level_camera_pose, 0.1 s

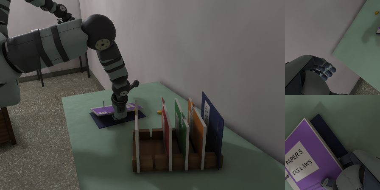R -128 449 945, -40 37 84, 21 93 -31, 9, tips 13 28 105, 18 50 106, 4 49 106, -10 46 102. L -329 211 1286, -1 100 0, -98 -1 -21, 50, tips 13 -8 105, 18 -70 105, 3 -71 105, -10 -71 102. Base. Camera 488, -1 37 93, 100 4 0
R468612486460537584521593469009t500500500i500500500m500500500r500500500 L418553572499600500402499479050t500500500i500500500m500500500r500500500 B500500500

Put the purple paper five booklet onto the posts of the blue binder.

R470613482463548579526587459020t500496500i500507499m500506500r500508499
